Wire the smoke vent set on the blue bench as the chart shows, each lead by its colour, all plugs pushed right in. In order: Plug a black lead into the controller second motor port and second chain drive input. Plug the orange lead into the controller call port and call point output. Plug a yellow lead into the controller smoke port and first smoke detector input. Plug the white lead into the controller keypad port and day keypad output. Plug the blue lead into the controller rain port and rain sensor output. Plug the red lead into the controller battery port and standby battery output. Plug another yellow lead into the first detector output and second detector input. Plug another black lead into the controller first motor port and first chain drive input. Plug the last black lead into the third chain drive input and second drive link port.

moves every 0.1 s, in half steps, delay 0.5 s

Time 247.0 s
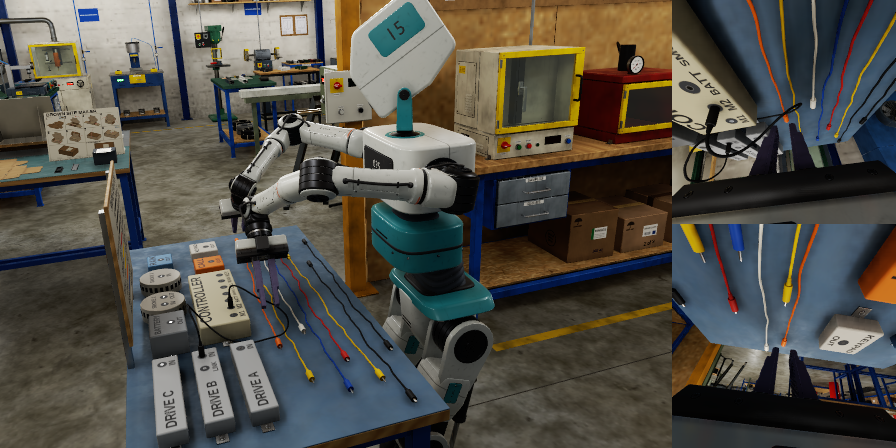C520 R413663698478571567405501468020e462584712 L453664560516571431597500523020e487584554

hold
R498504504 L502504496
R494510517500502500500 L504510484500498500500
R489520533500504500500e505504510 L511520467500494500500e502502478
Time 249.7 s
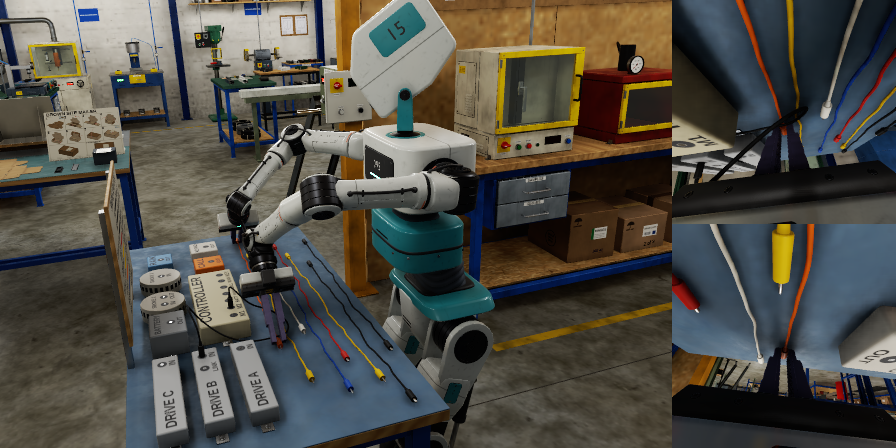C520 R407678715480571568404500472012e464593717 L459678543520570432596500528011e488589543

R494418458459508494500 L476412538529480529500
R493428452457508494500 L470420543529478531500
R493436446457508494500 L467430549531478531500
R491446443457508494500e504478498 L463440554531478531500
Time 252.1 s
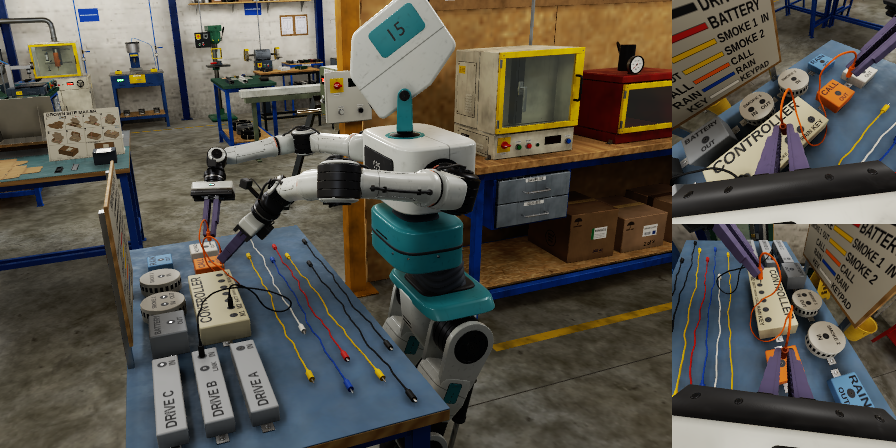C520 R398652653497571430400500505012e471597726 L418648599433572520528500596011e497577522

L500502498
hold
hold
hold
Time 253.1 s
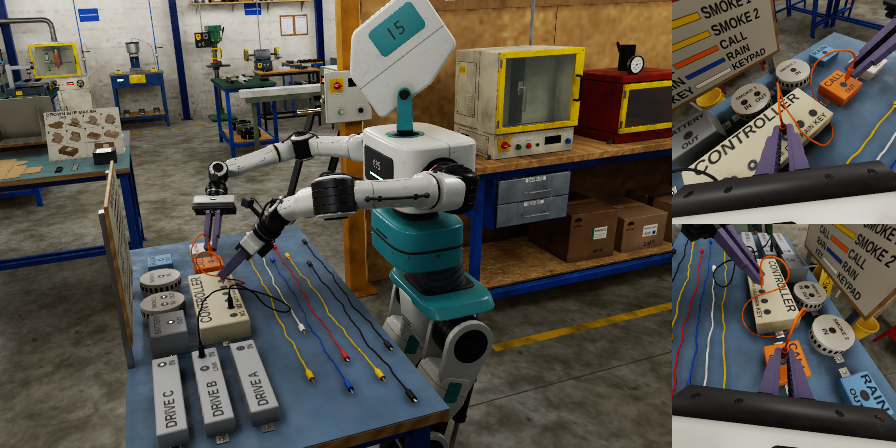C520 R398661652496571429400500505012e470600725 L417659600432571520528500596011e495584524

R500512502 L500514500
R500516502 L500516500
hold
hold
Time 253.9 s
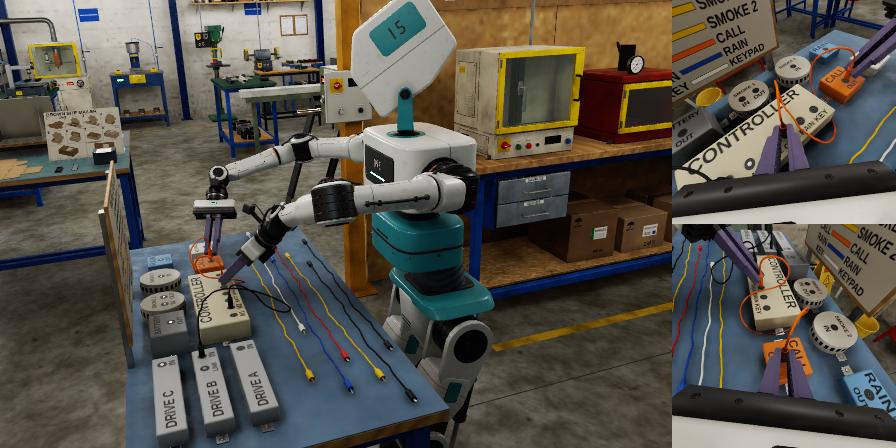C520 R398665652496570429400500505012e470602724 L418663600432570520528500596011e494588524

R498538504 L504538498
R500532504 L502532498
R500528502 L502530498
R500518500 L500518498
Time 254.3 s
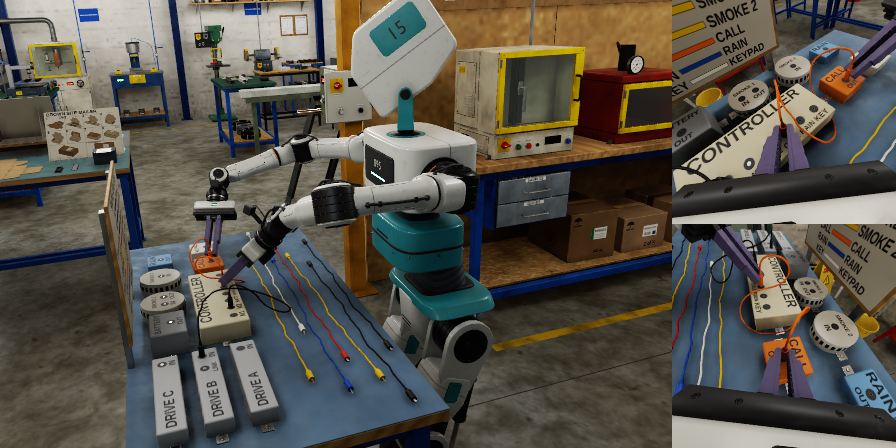C520 R398666652496570428400499505012e470602724 L418663600431569520528500596011e494588524

R500506500 L500506500e497484508
R500504500 L500504500e497484508
hold
hold
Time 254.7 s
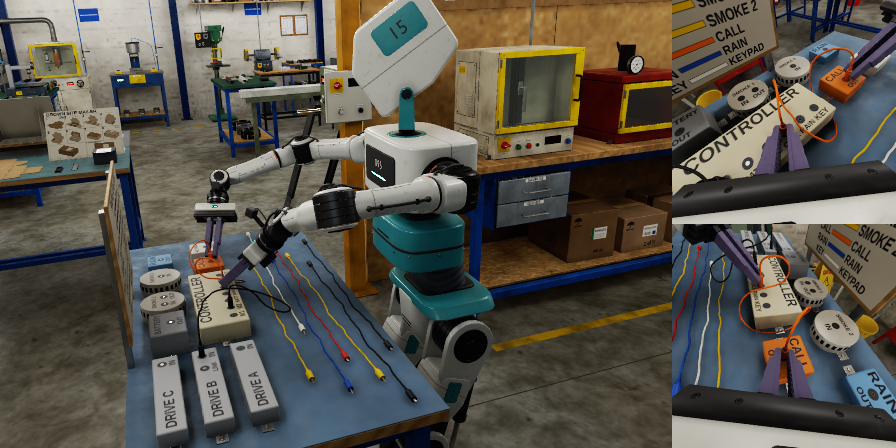C520 R398667652495569428400499505012e470604724 L418665600430568521528500596011e494591523

R500504500502500500510 L500504498500500498510
R500504500502500500508 L500504498500500498509
hold
hold
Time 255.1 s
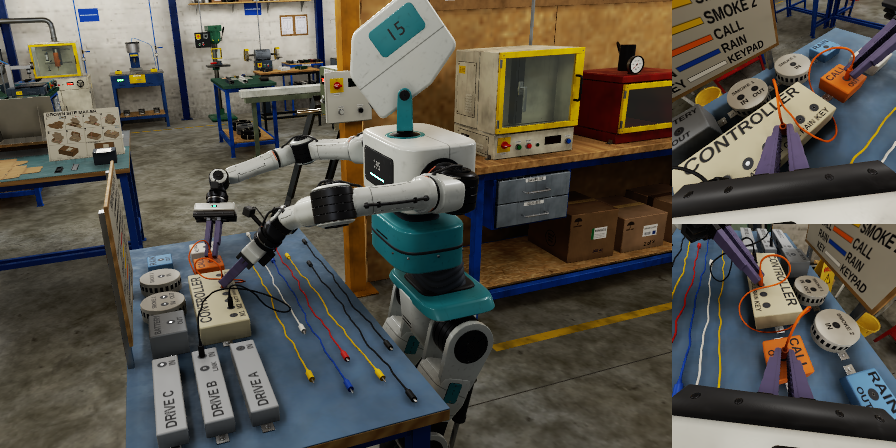C520 R398667652496570429400500505012e470603724 L417665600432570520528500596011e494589524

hold
R500500500
R500494504 L506494499
R501486512 L512486497
R502468522 L521468492
R503448532502498500500 L533448487498500498500
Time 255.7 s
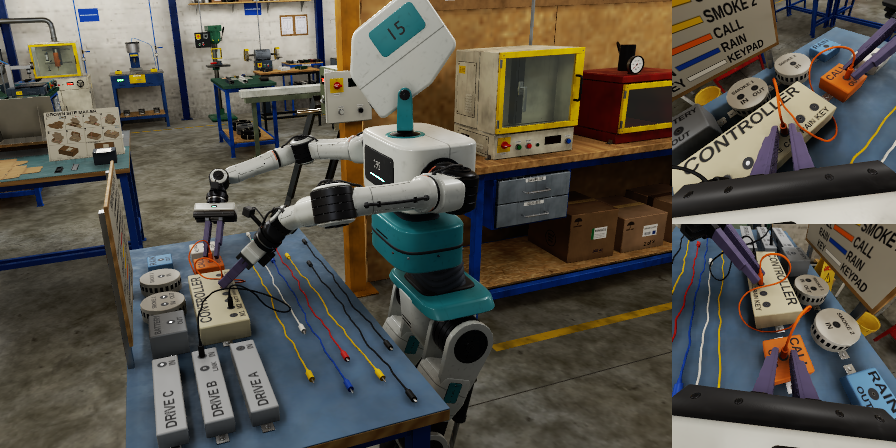C520 R398668652496571429400500505021e470603724 L418665600432571520528500596021e494589524

R507430535510498501500e509462515 L540430480491506493500e524428482
R511420533522496502500e509448513 L544418472482512482500e531404489
R515418529535494505500 L547414465475516472500e534402497
R516422525543492504500 L549416461471520469500
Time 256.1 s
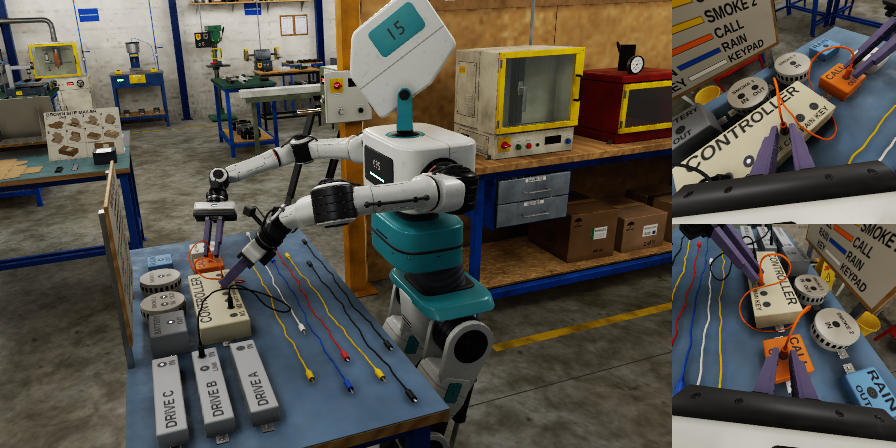C520 R398666653496571430400500505020e470602724 L419664600432571520528500596020e495588523

R520428518545490506500 L548420455469522465500
R523438512547490506500 L549428449466522463500
R525452510547492506500 L551440443466522463500
R529464505545492506500 L552452435467522465500
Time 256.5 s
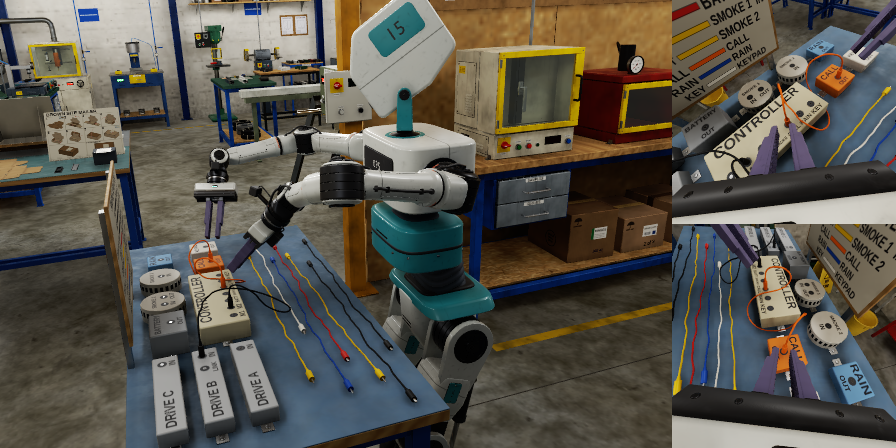C520 R400652660496576436400498504020e473595728 L427649595438576518532504595020e500573519

R532478503545492506500 L551466429467524465500
R536494499547492506500 L553482423466522463500e505484512
R536510497547492504500e480472462 L553500419466522463500e503490510
R538526494545492504500e480476458 L552516413467522465500e498500504
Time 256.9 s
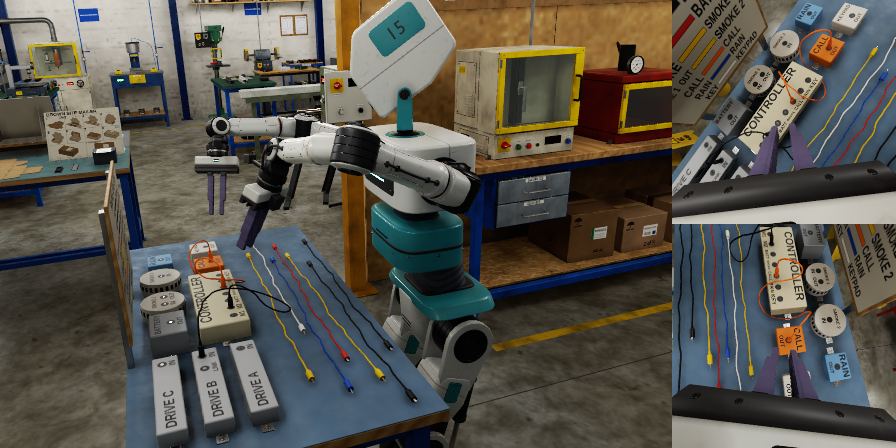C520 R404636665496593464400494496020e472584726 L437632585460592506549516586020e506559520

R537540492545490506500 L552532411467522465500e494508499
R537552492545490506500 L552548413467522465500e490516497
R535562493543492504500 L546562417467520467500e484524500
R532568495541494504500 L541570424469520469500e480532502
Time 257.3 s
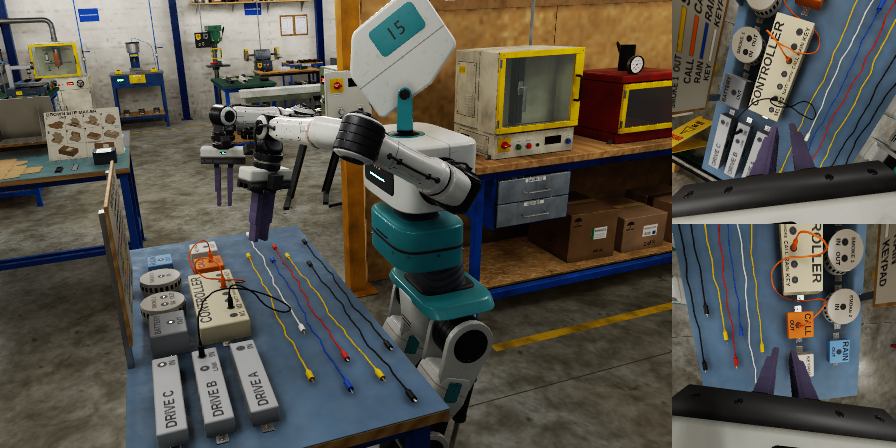C520 R411631665492600498401492488020e468576720 L449624570485598487568520571020e508554521

R526570496539494504500 L536576430471518471500e474538506
R524570496537492505500 L532582437473518472500e471542511
R518566498531494505500 L527584447476516476500
R512560501524496504500 L522580458482512482500
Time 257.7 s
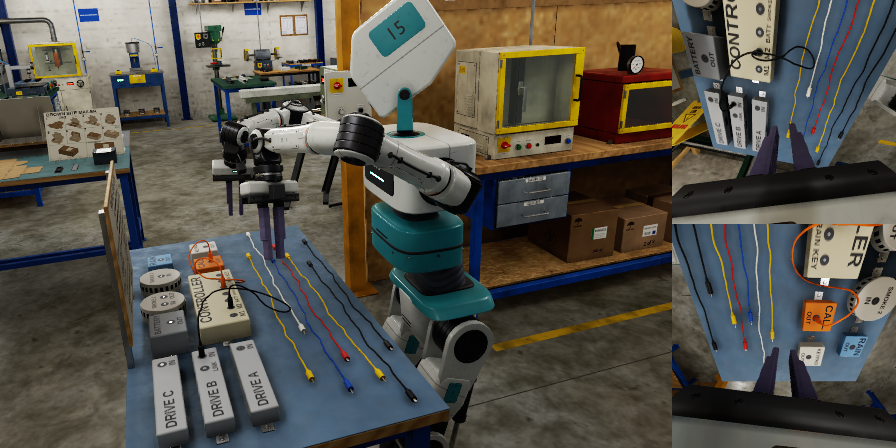C520 R419639664487594531403493479020e463573710 L460630550505593464583516553020e507556521

R508550501516496500500 L515572468489508487500
R506538501508498501500 L510560477493504495500
R502526502 L507544487498502498500
R500516502500500500500 L503528494
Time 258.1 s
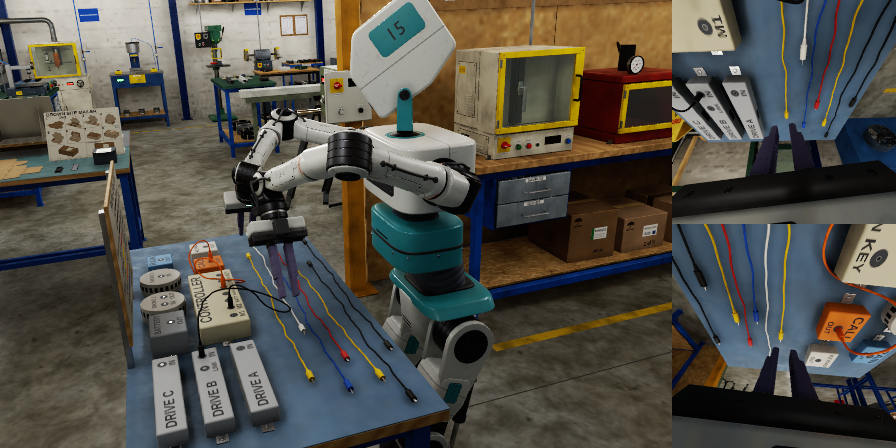C520 R426654663482580557404498472020e456577694 L468647534518580442592506538020e502564522

R500508500 L502514496
L500504498
hold
hold
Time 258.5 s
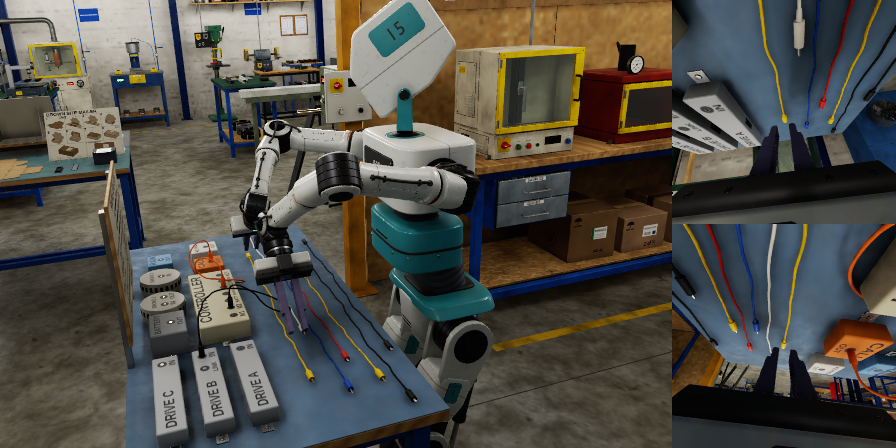C520 R428665663479571567405500470020e453584684 L472663527522571433595500531020e497574523

R495508513 L505508487
R491518529 L509518471e507500487
R484526548 L518528452498500500500
R480532560 L521532442e522520458
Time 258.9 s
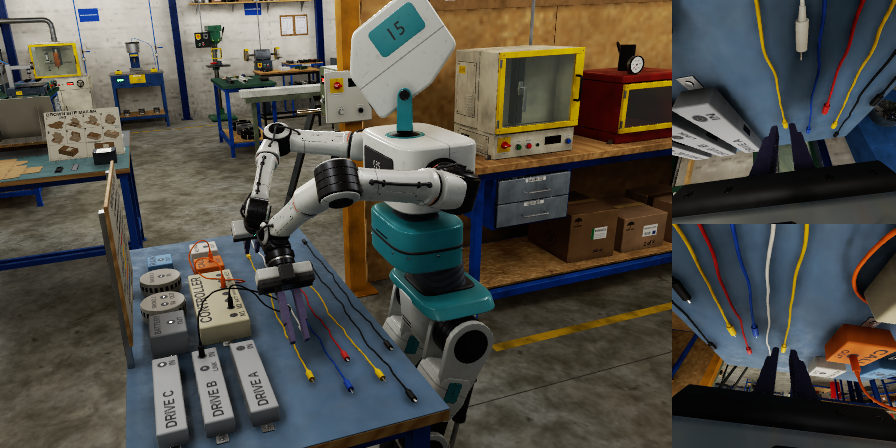C520 R428667663479571567405500470020e452585684 L473667525522571433595499531020e497577523

R481536554 L519536448e524534454
R486534540 L512534459e519528466
R492526525 L508526475e510522481
R495518513 L503516490e507518487
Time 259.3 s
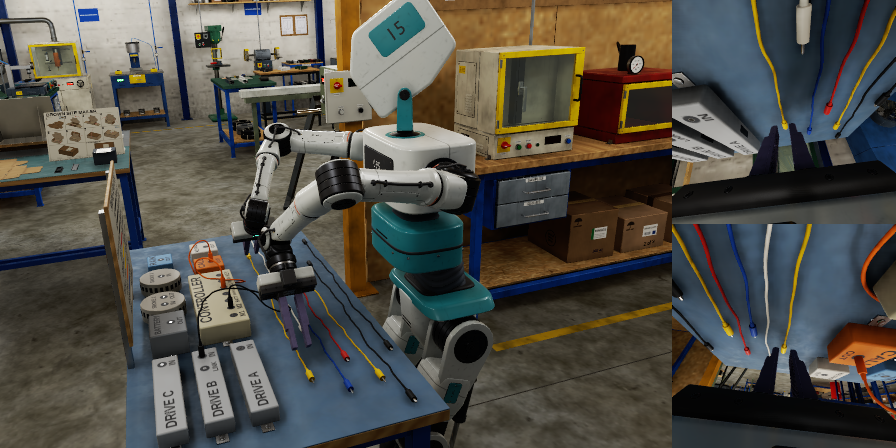C520 R426670668479571567405500470020e453586686 L474670521522571433595500531020e498577521

L502508496
R498506502
hold
R498506502500500500480 L500506498500500500480
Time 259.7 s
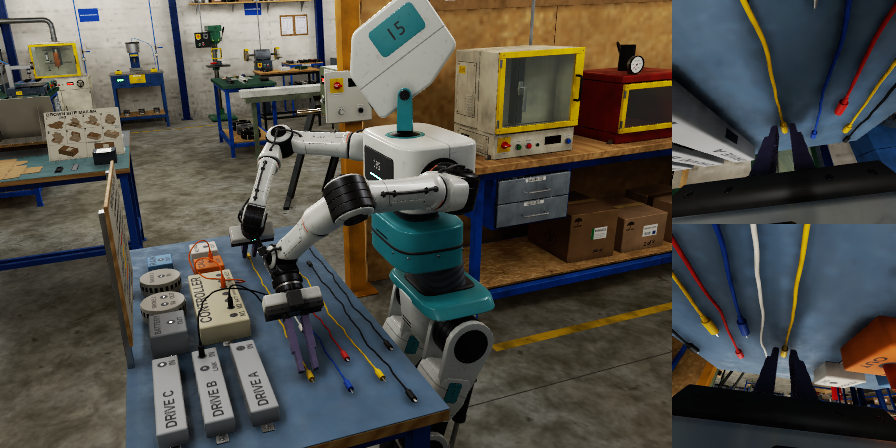C520 R423677678479571567405500470020e454589694 L477677510522570432595500531020e502582513

hold
hold
hold
R498506502
hold
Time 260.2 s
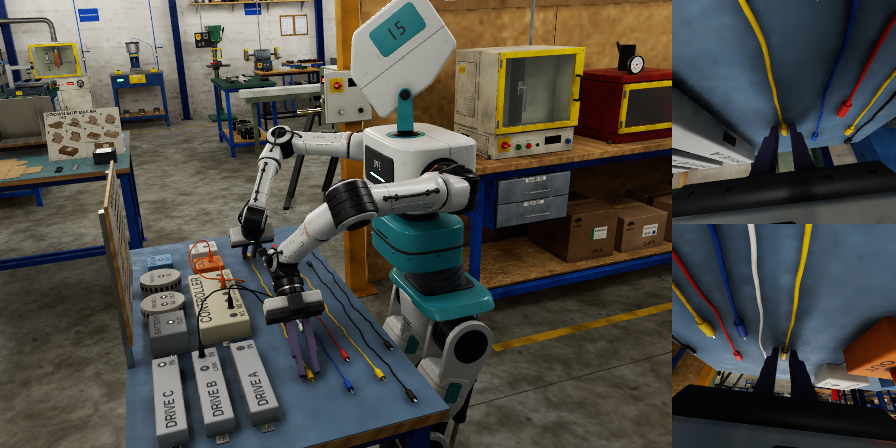C520 R422678679479571567405500470020e454590694 L478678510522570432595500531020e503585511

hold
hold
R498494500 L498494500
R496478496 L496478502
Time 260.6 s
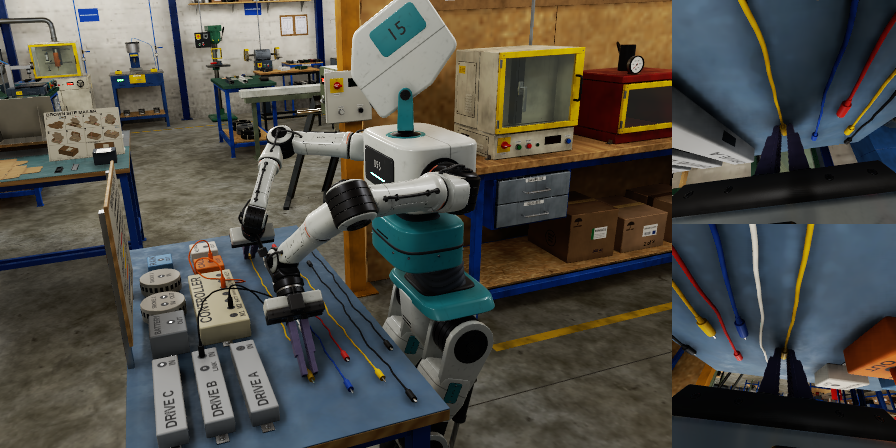C520 R423678679478571567405500470011e454590694 L478678510522570432595500531011e502585512

R495450490498500498500 L495450509502500502500
R492428483494500499500e507454507 L491428515504498504500
R487416471486504499500 L484414524511494509500
R484410461478508500500 L477408532517492514500
R479412452470510499500 L472410541524488520500
R474418442464510497500 L467416549528484523500e535454487
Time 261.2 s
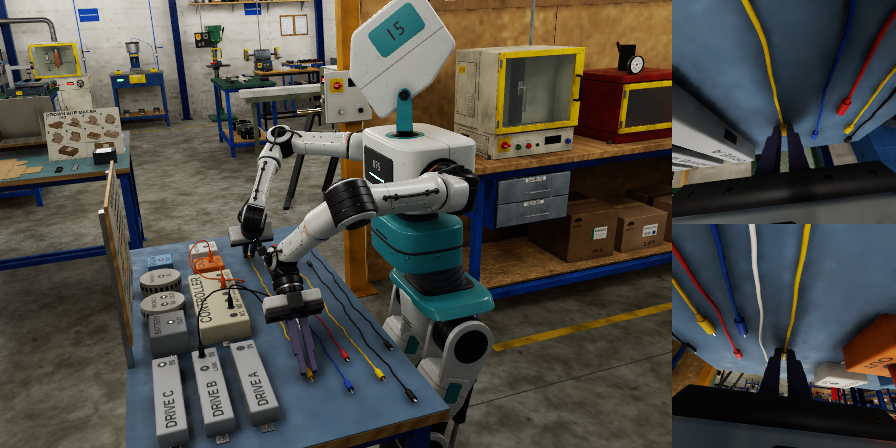C520 R422676679479571567405500470011e454589695 L477676510522570432595500531011e503584511

R471424430460512498500 L459424558531484525500
R467432423458512498500 L454430565531484527500
R464440415458510500500 L448438569533484527500
R461448409458512500500e498486480 L445444576533484529500
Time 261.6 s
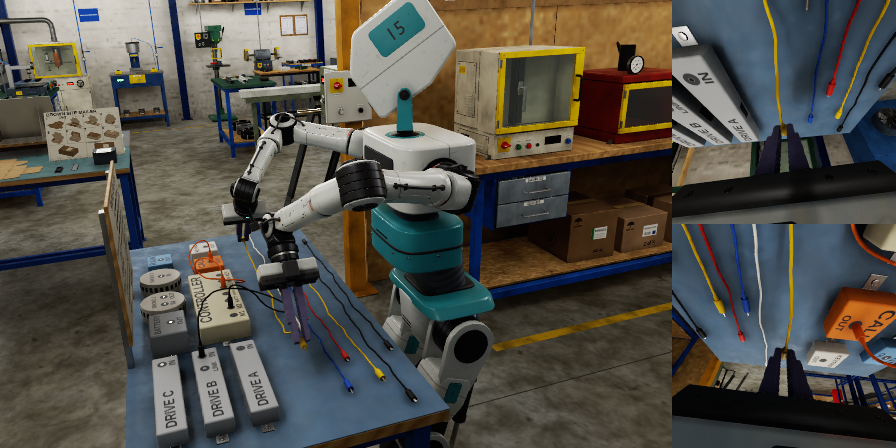C520 R419659673480578560404497472011e457579698 L474658515518577439594504534011e509573508

R458456401456512500500 L442454582533482529500
R456464398456512500500 L438462586535482529500e499492506
R454478396454512498500 L436474586537484531500e496498504
R454488392454512498500 L434482589535484531500e494508501
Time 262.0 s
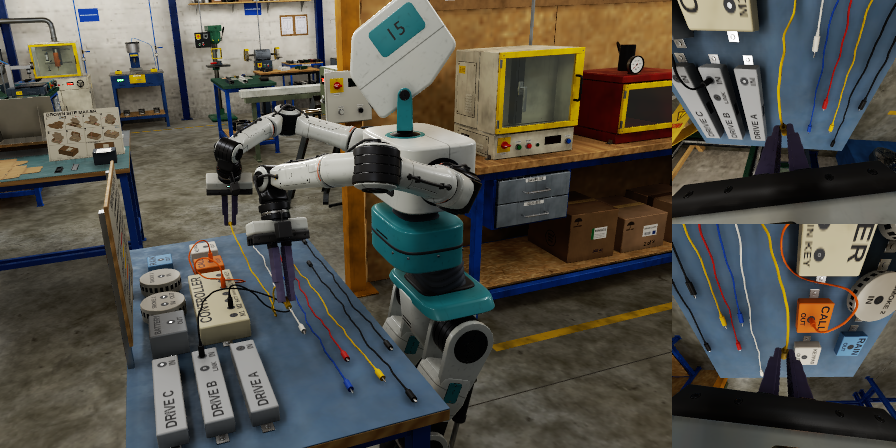C520 R413641658486593535402492483011e459573700 L465641528508591460587513547011e515565505

R456498392452514501500 L436494588535482531500e492516499
R456508394452514501500 L434504589537482533500e491522495
R456520398452514501500 L436516586537482533500e491528493
R460532401452514501500 L439530580537482533500e489534493
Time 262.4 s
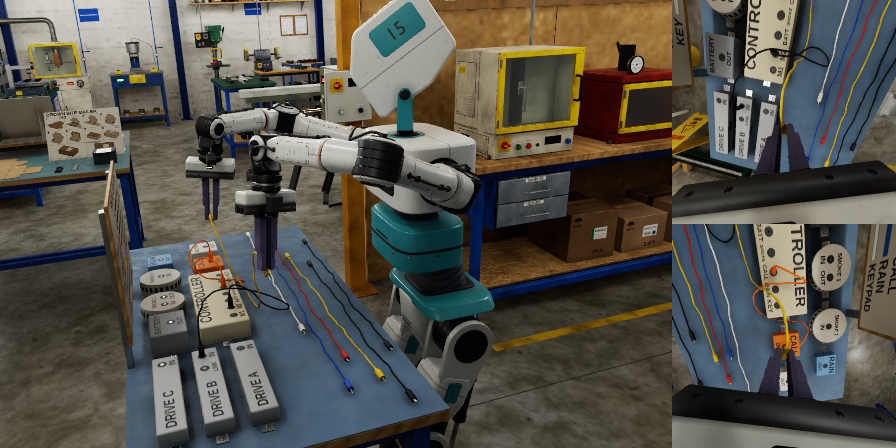C520 R404631637489599505401489495011e457572693 L453630546491598485577516562011e515562507

R463546411452514499500 L445544572537482533500
R466556421454512498500 L452552565535484533500
R473568432462510500500 L461564556529488525500
R479574448472508501500 L470572545522492518500
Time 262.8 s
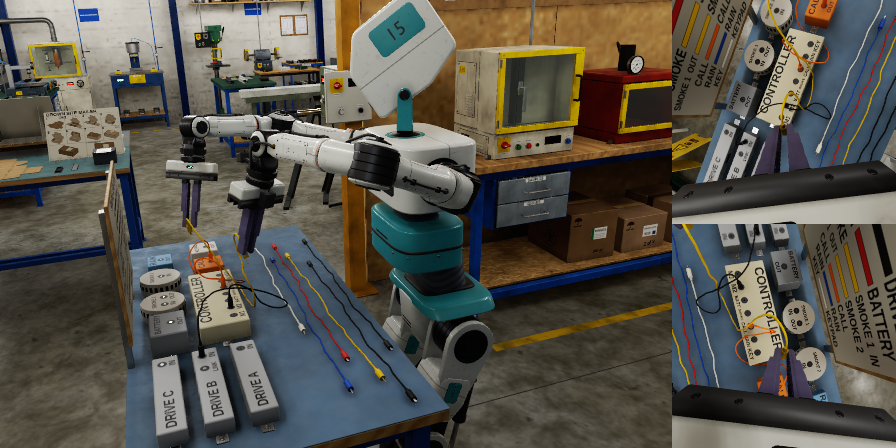C520 R394630613489595470401491509011e454578685 L439628566469595509564514576011e513565507

R485574465486504501500 L481572530511496511500
R492568479496502502500 L490568517
R497554488e503520488 L495556509
R499542494 L498542504500500500500
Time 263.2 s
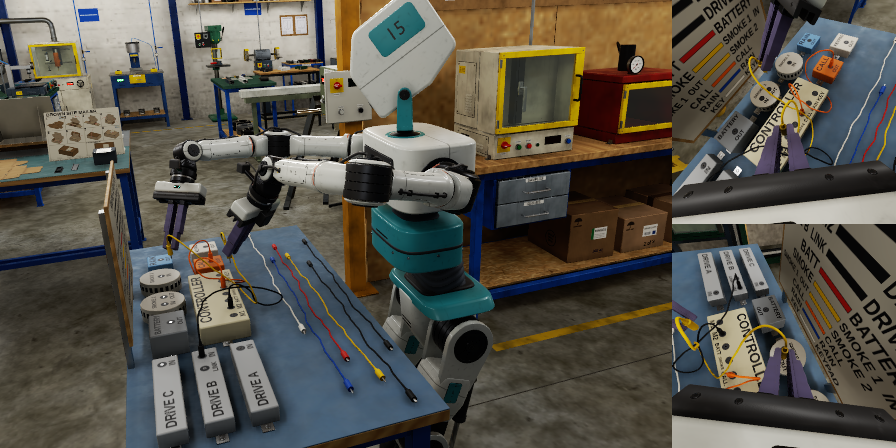C520 R385638593485579441402498521011e452591682 L426636582445579527550505586011e510574506

R500530498500500500500 L500528502e496514502
R500520500 L500518500e496504504
L500510500
hold
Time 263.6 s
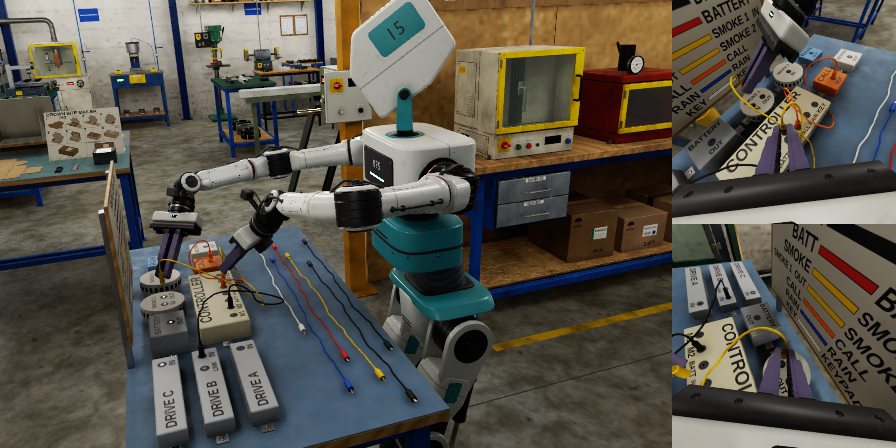C520 R382654585483571431403500524011e452603678 L421651589438572532546500589011e505586508

hold
hold
hold
hold
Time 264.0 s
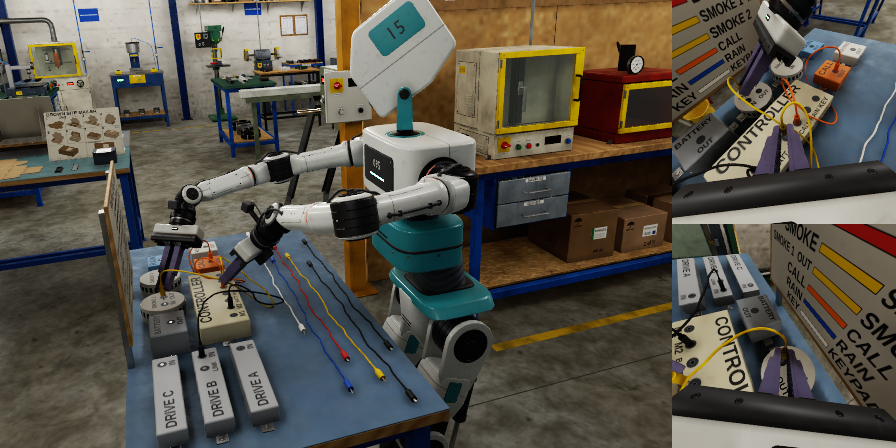C520 R381661584482570431403500525011e452606676 L421658590438571532546500589011e504589509

hold
hold
R500506500 L498504500
R500512500 L498508502
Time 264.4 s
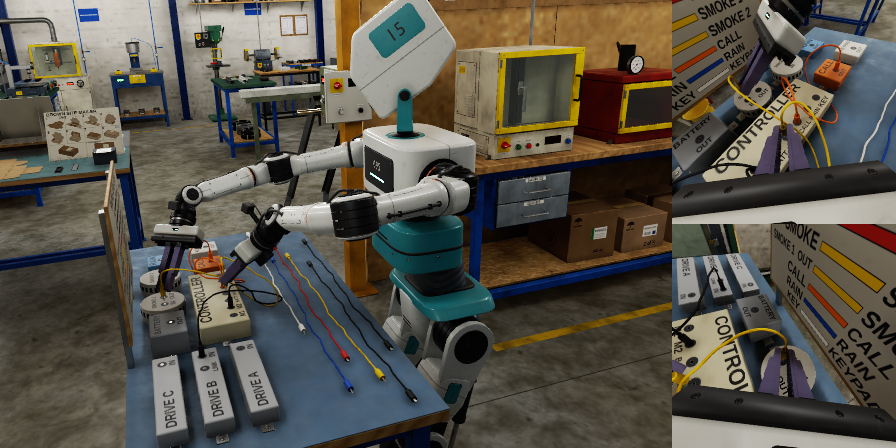C520 R381661584482571431403500525011e452606676 L421658590438572532546500589011e504590509

R500514500 L500512502
R500512500 L500512500
R500512500 L500512500
R500512500 L500512500
R500514500 L500512500
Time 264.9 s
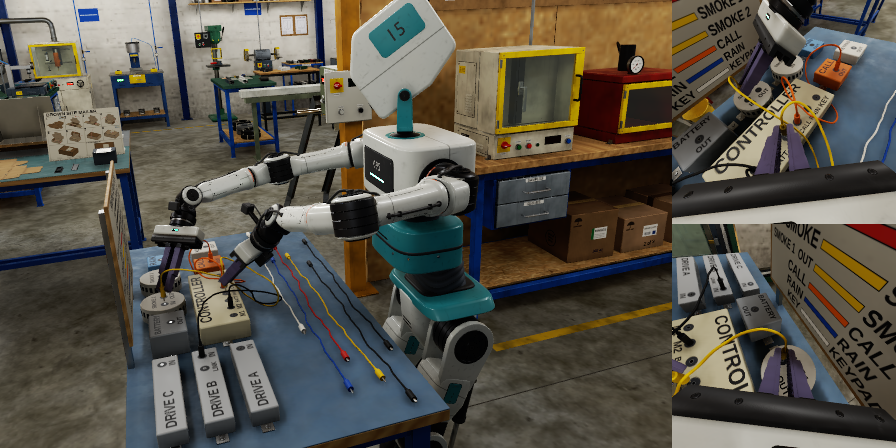C520 R381662584482571431403500525011e452607676 L421659590438572532546500589011e504590509

R500516500 L502512500
L502512500
hold
hold
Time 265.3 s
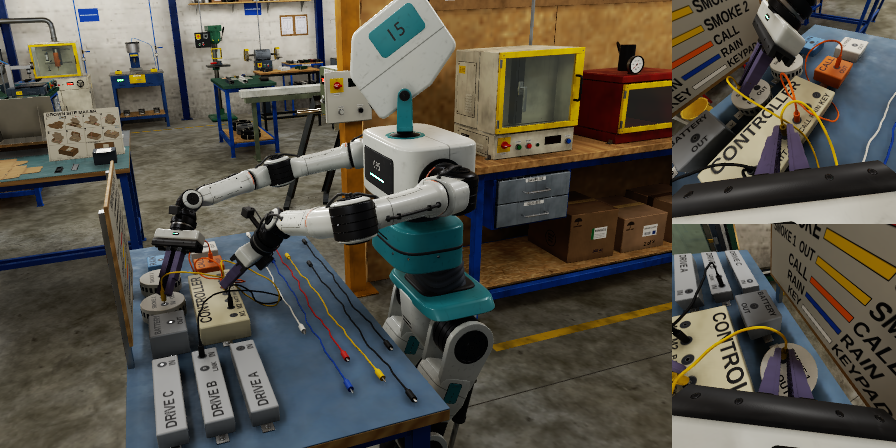C520 R381664584482570431403500525011e453608676 L421661590438572532546500589011e504592509

hold
hold
R500518502 L502516500
R502528502 L504526500
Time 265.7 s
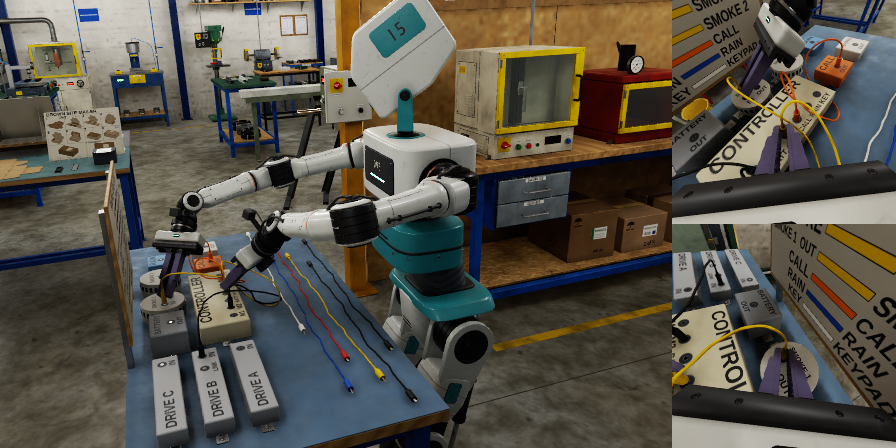C520 R381665584482570431403500525011e453609675 L421662590437571532546501589011e504593509

R502536504 L504532498
R502540504 L504536498
R500536502
R500528500 L502526500
R500518500 L500514500
R500506500 L500502500
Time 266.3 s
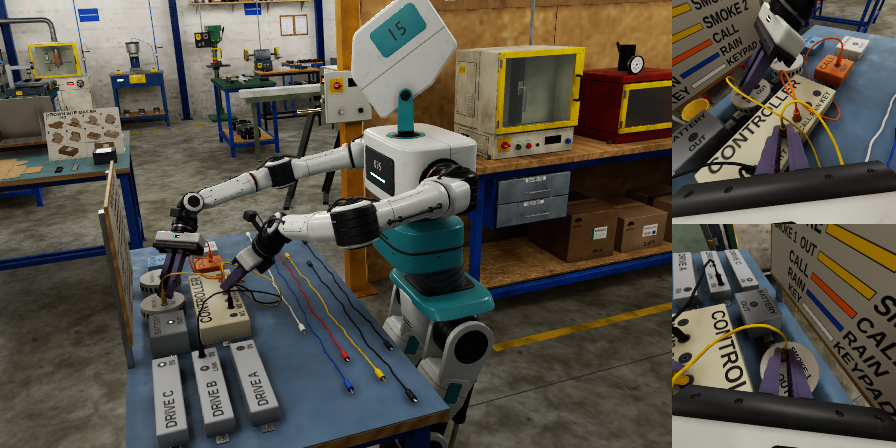C520 R381666584481569430403499525011e453610676 L421663590436570532546501589011e504594509

R500504500 L500500500
hold
hold
R502504500502500500510 L500500500500500500510
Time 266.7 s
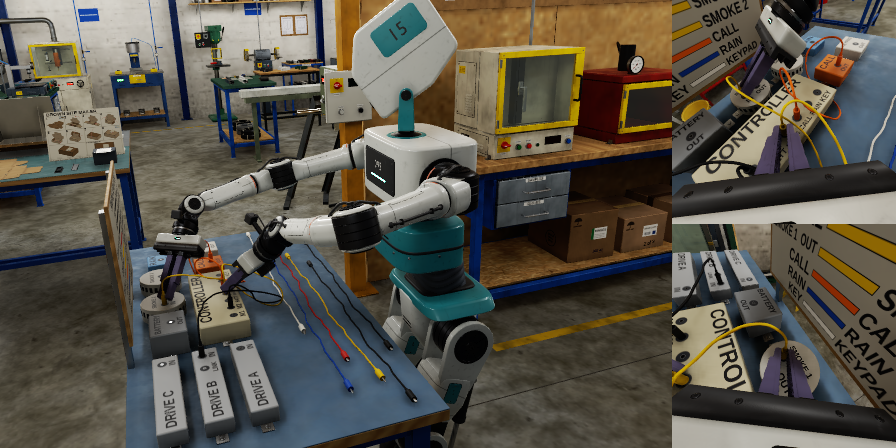C520 R381667584481569430403499525011e453611675 L421664590436569533546501589011e504596509

R502504500500500500509 L500500500500500500509
hold
hold
R500504500502500498500
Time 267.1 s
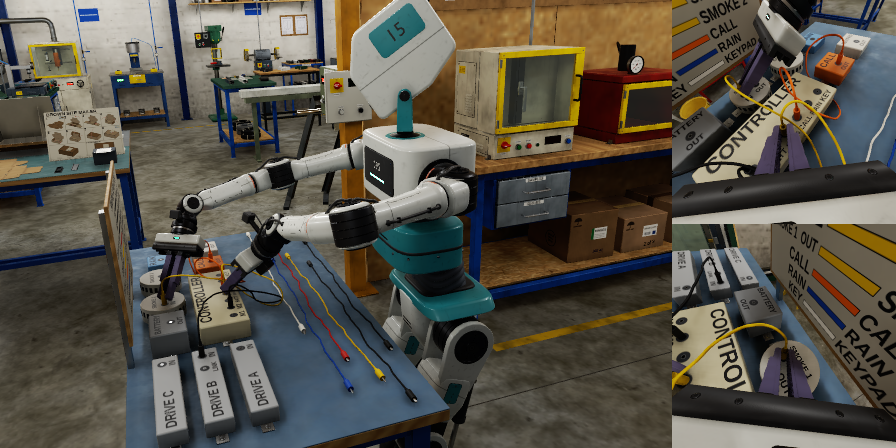C520 R381667584482570431403500525011e453610675 L421664590438571532546500589011e504594509

hold
hold
hold
hold
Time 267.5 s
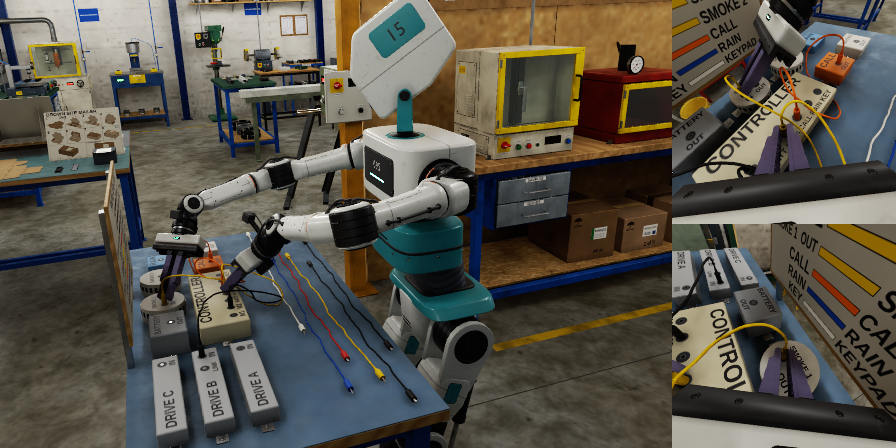C520 R381667584482570431403499525011e453611676 L421664590438571532546501589011e504594509

L500500500
R502494504 L504494498
R503486512 L510486495
R506470526e497478536 L519470490e515474487
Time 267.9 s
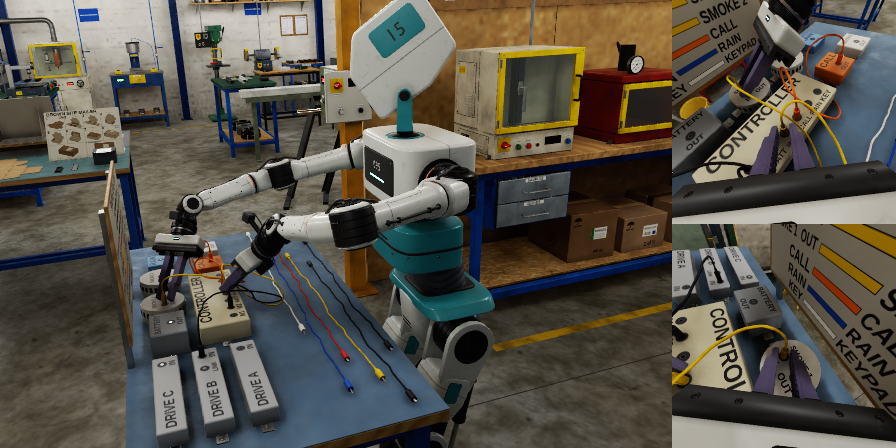C520 R381667584483570431403500525020e453610675 L421664590438571532546500589020e504594509

R512452537502498500500 L531452487
R515434551510496501500 L537436484493504495500
R518424559520494500500 L539426484483510488500
R520420564530492501500 L537424484474514480500
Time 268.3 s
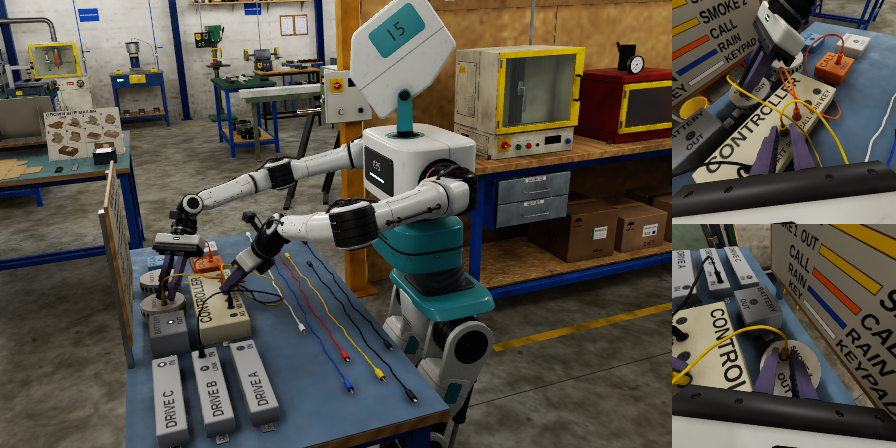C520 R382667584483571431403500525020e453610675 L421664590438571532546500589020e504594509

R523420570536488501500 L537428486469516475500
R526424578540488500500e502420504 L539432490467518473500
R528432584542488500500e509424505 L539438490465520475500
R533438589542488502500e511432509 L539448492465520475500
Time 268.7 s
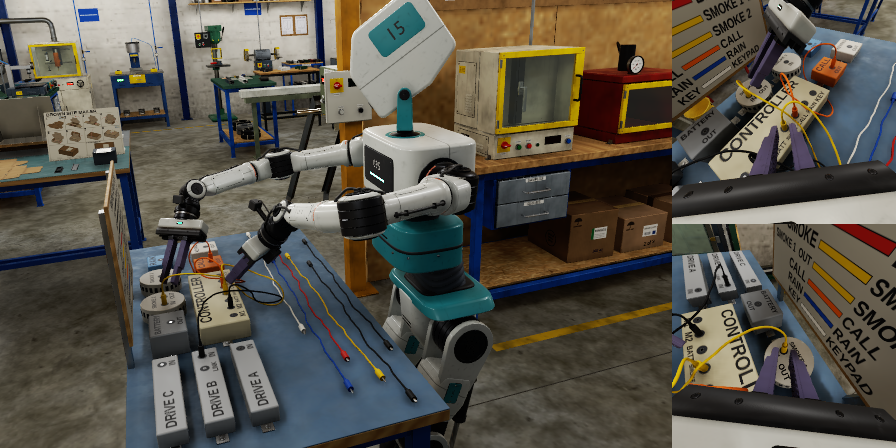C520 R384657592483573433403499524020e453603685 L427654587439573532547502588020e508586505

R533446597542486502500 L539458492467518473500
R536456603542488500500 L539470492467518473500
R538468607542488500500 L537480492467518475500e481466556
R539480609540488500500 L538494494468518477500
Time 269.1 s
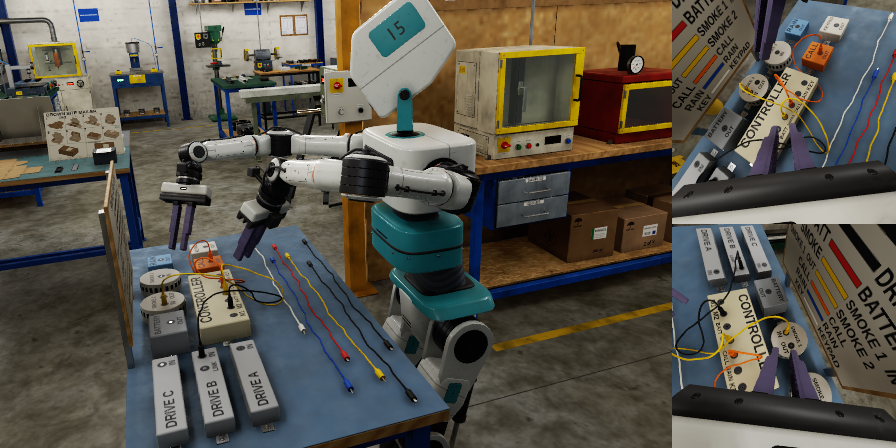C520 R389639607486587453402493516020e453587690 L435637584455587520558511581020e509569509

R539490613540488500500 L538504494468518479500
R539502613538490500500 L535514493470516479500
R537512611538490500500e522490544 L533524493470516479500
R537522609538490500500e524496546 L533534493470516479500
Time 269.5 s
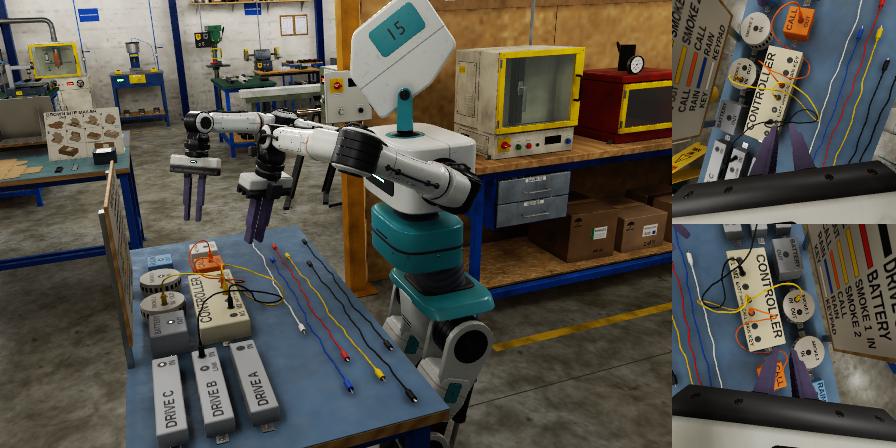C520 R396627628487597480401488504020e456575695 L444628582474596502572518567020e506560520

R536528607536490499500e522506546 L532540495472514479500
R534538603534490499500e522514546 L530546495474514480500
R532546599534490501500e522518544 L529552493474514480500
R529554594534492501500 L527556491472514481500
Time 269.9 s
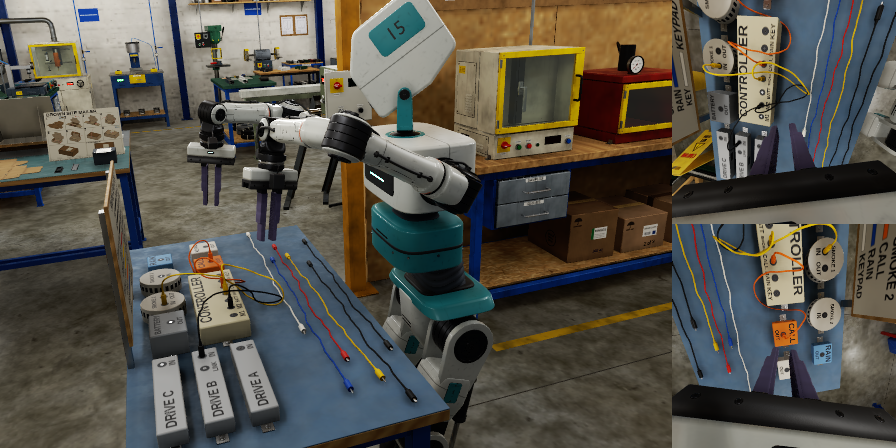C520 R405625652486599508401487492020e461571704 L452628580489598481583519552020e502556531

R526560588532492501500 L524560494474516480500
R524568584532490501500 L522562494474514480500e477540556
R522572578532490501500 L521564492474514482500
R516576567528492499500 L517564492478514484500
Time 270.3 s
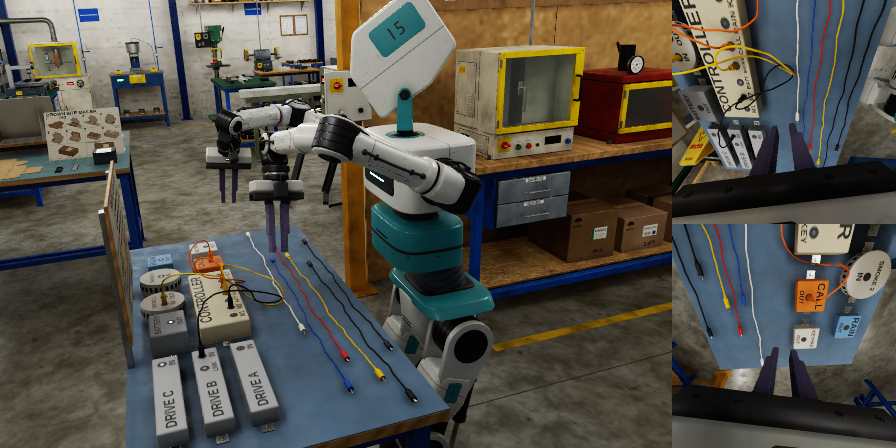C520 R413631676484593532402490481020e467572715 L459637579501592461591515538020e496559542

R509576553522496500500 L513560493483510488500
R506568540514498501500 L509550493489506493500
R503556528508498501500e496516498 L506538495494504497500
R502542518 L504528496498502498500
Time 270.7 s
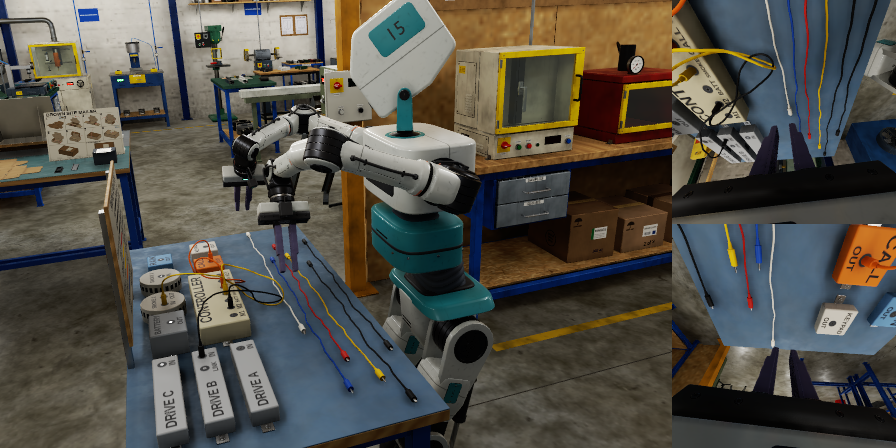C520 R419644696480582553404495472020e471578724 L465650577509581442597507525020e491567554

R499528508 L502518498
R498516504 L500510498
hold
hold
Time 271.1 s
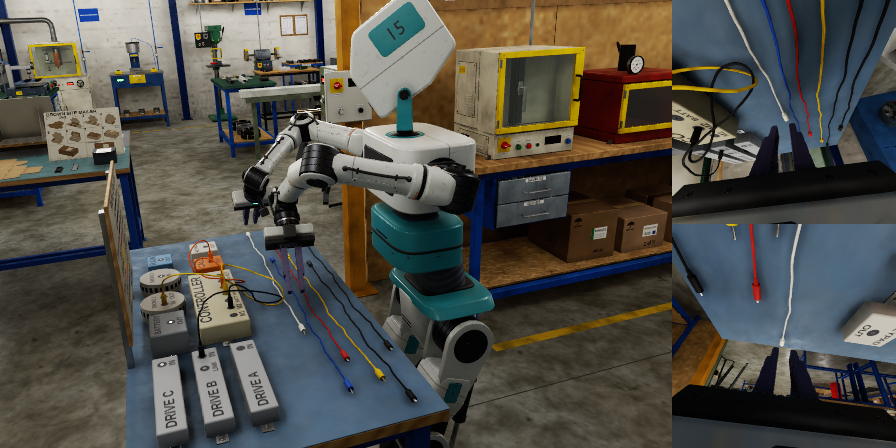C520 R422660708477572566405500468020e471585725 L468663575511571431599501517020e487578562

hold
R497504508 L501506492500498500500
R492512521 L504512482500494500500
R488520539 L507518467500486500500e500504476
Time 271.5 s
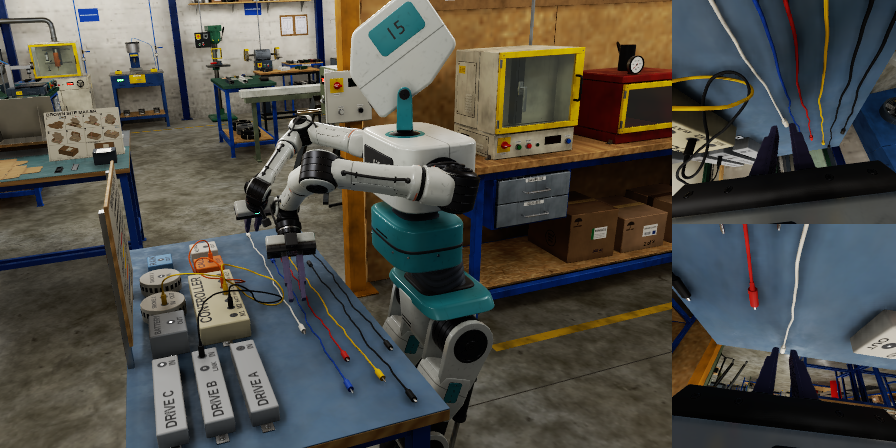C520 R422667711477571567405500467020e470587725 L468667575511570430599500516020e487581563

R481524552500498500500e520520524 L508524457500480500500e499510470
R479524556e522522524 L508526455500482500500e499514466
R481526552e518522520 L508528457502488500500e499510470
R484526540e513522513 L507528465e500510476
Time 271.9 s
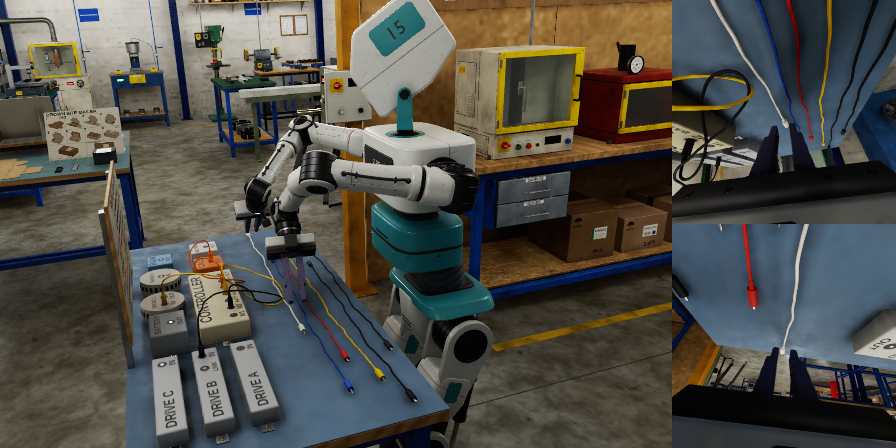C520 R421668712477571567406500467020e471587725 L469668573512570430599500517020e487581563

R491526527e505516506 L506526475
R493520515e498508500 L505520485
R497512508e500504498 L503512494
R498506502e500502498 L502508498
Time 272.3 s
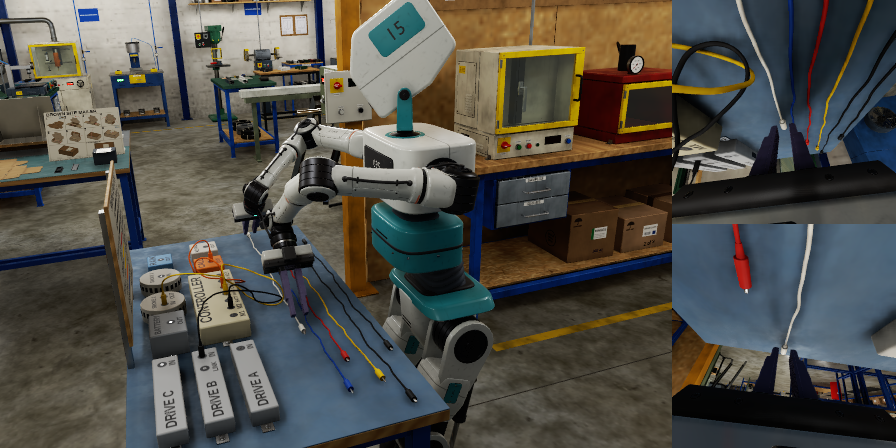C520 R417673723477571567406500467020e475591730 L470673564521571432596500529020e486583557

Re502504500
hold
R500504502500500500480 L502508498500500500480
hold
